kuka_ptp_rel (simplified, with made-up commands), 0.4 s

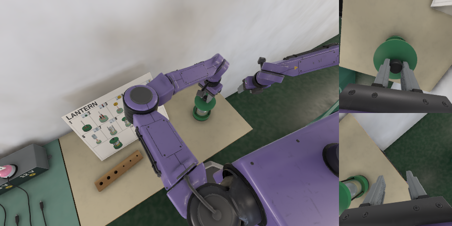R joints 105 62 61 137 36 92 73, 406 -214 180, 31 -12 -94, -36 -93 0, 49. L joints 93 16 77 95 64 92 158, 451 -18 170, 0 0 -100, 95 30 0, 27. Torso joints 828. Base. Camera 120 299 814, 44 -16 -88, -39 -92 -3

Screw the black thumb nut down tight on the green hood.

L: PTP_REL {A1 1.19, A2 -0.42, A3 -1.43, A4 -0.12, A5 1.78, A6 -1.56, A7 -16.49}
L: GRIP(0.3)
